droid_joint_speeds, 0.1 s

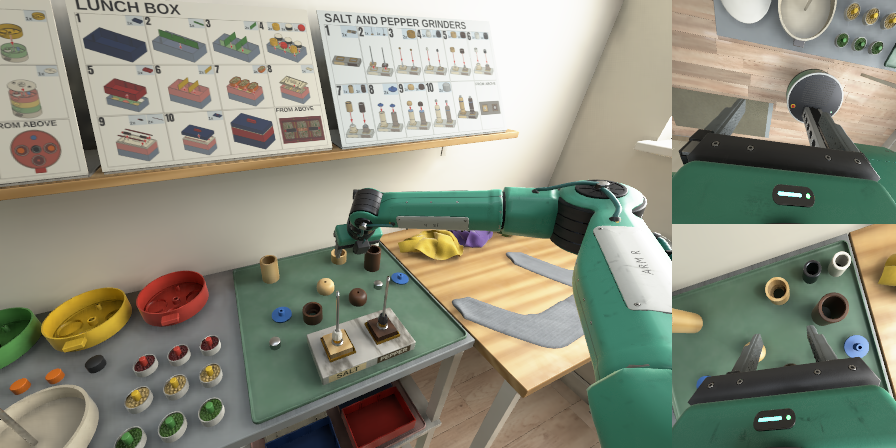R joints 102 50 -109 97 -110 63 60, 712 -310 110, 49 -6 -87, -11 -99 0, 66. L joints 139 80 -97 128 123 -116 55, 335 382 336, 0 0 -100, 0 -100 0, 110. Torso joints 602. Base. Head -22 30. Camera 138 -34 567, 80 -32 -50, -37 -93 0

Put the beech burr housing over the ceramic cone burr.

[-0.28, -0.50, 0.04, -0.94, 0.09, -0.07, 0.17, 0.40, 0.01, 0.00, 0.01, 0.01, 0.01, 0.00, 0.01, 0.00, 0.000, 0.000, 0.000, 0.00, 0.00, 0.00]
